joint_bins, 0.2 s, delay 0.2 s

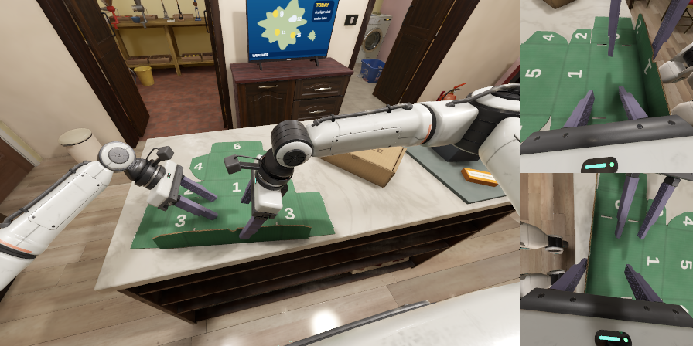R joints 91 39 -99 118 83 -62 2, 410 -47 919, 12 32 -94, 98 -21 5, 90. L joints 53 30 -53 82 92 -80 -52, 487 40 888, -13 -64 -76, -99 6 12, 60. Torso joints 380. Base. Head -14 46. Camera 148 -19 1350, 68 -17 -72, -25 -97 0

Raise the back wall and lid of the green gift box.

131 118 118 146 107 122 160 100 128 137 133 121 144 127 138 119 131 128 128 128 128 128
